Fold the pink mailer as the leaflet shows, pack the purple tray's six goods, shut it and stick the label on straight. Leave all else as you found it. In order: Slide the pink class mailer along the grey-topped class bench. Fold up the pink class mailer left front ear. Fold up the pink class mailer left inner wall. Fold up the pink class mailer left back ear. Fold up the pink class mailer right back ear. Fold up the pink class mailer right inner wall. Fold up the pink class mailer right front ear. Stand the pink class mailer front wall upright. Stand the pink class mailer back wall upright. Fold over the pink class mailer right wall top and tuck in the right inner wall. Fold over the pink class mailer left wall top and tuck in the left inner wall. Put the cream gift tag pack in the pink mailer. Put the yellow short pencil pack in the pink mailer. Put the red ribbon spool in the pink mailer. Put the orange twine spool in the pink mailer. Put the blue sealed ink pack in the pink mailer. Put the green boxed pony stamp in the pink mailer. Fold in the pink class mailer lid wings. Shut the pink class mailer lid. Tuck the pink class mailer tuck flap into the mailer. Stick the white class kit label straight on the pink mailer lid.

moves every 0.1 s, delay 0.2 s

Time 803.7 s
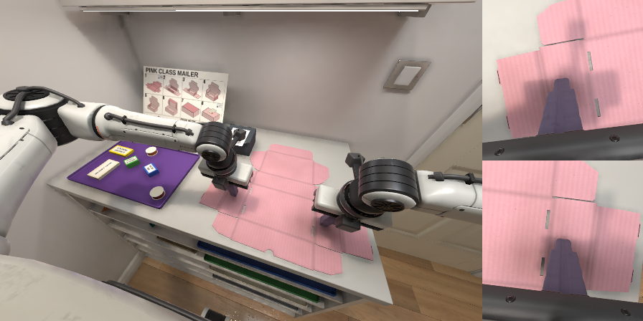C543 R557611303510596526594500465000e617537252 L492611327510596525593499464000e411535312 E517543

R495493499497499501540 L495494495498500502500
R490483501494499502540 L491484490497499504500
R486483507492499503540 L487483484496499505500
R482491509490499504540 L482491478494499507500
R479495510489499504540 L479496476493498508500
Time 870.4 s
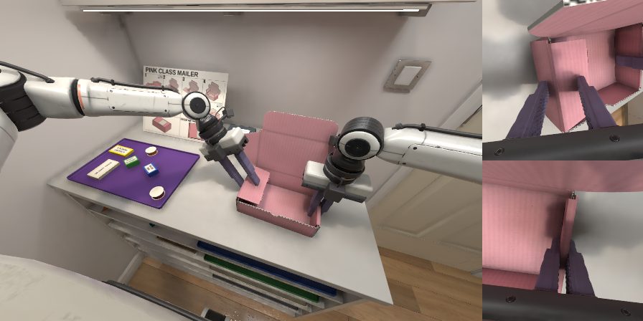C543 R551609308500600500594500465009e609532261 L505598327549586482580448470044e404524308 E517543

R499500500500500500500 L501506499506500516500
L501507500506500515500
L501509500506500515500
L499510501506500515500
L496512501505500515500e535489500
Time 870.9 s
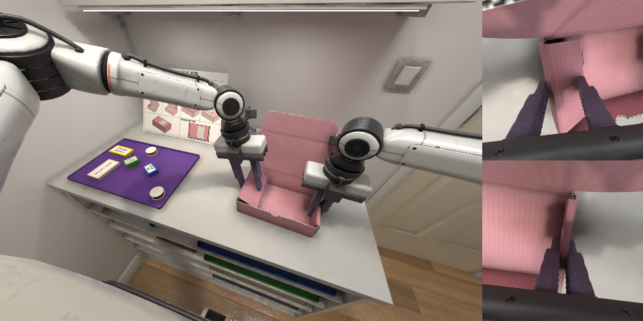C543 R550609308500600500594500465009e609532261 L506601326523597492591476466044e422512311 E517543

L492515503504500510500
L489517505503500506500
L492512503
hold
hold
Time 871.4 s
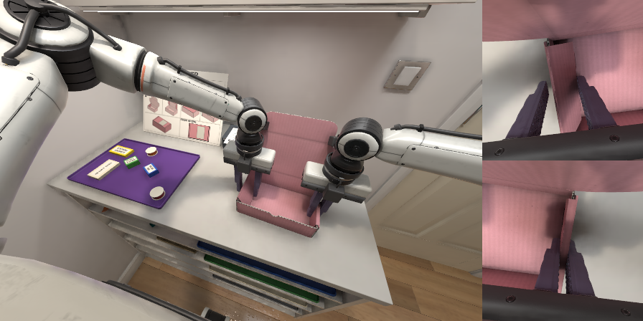C543 R550609308500600500594500465009e609533261 L503608327501600500594499465045e436509312 E517543

hold
L499500500500500500460
L499500500500500500460
L499500500500499500460
hold
L497500501500500501473
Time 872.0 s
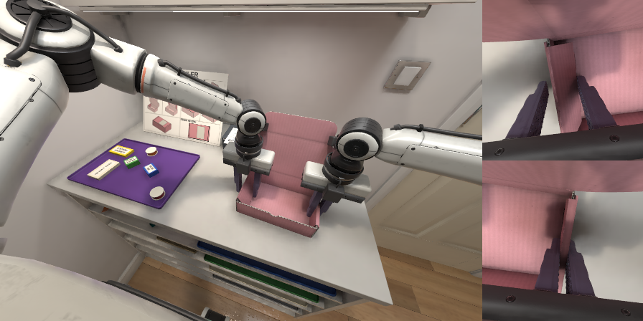C543 R550609308499600500594501465009e609533261 L503609327501600500594499465036e436509312 E517543

L500499501
L501499500
hold
hold
hold
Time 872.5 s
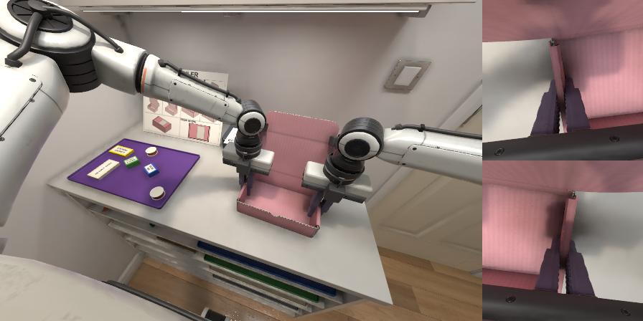C543 R550609308500600500594500465009e609532261 L502610328500600500594500465009e436509312 E517543

hold
hold
hold
R500500501500500500514 L501499500500500499507
R500500501500500500505
